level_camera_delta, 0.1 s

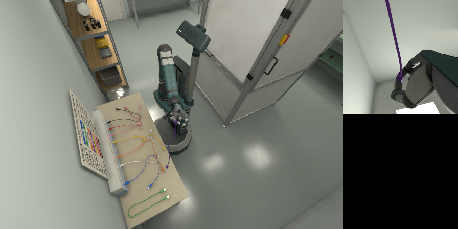R 19 605 354, -42 -69 -59, 81 1 -59, 4, tips 18 32 107, 18 59 108, 7 44 63. Base. Camera 1283, 1 84 54, 100 -1 0

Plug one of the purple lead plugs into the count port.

R512500522498496500496t501512493i502488493m500500500 B500500500
